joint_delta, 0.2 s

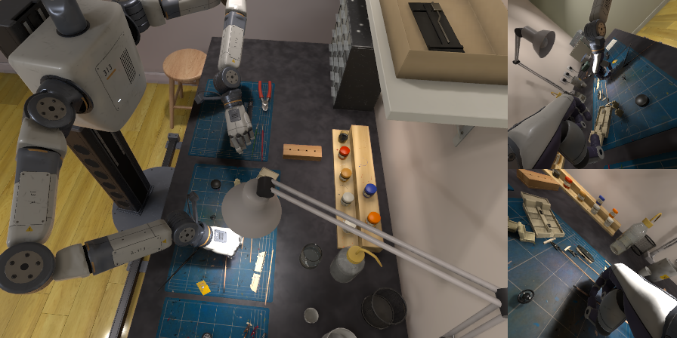R joints 52 71 -80 111 43 -40 44, 505 -305 14, 0 1 -100, 97 26 0, 0, tips 18 38 106, 19 51 107, 7 44 64, -10 41 57, -22 41 51. L joints 95 37 -120 120 25 -26 54, 474 -3 116, 28 -16 -95, -32 91 -25, 15, tips 17 -26 107, 17 -68 108, 6 -43 74, -10 -40 66, -21 -39 60. Torso joints 659. Base. Camera 657 -608 958, -12 53 -84, 97 23 0

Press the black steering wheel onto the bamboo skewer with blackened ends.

R508526518517529525503500t501506497i501495497m500501499r500500500l500500500 L500500500500500500500501t500500499i500500500m501500500r500499500l500500500
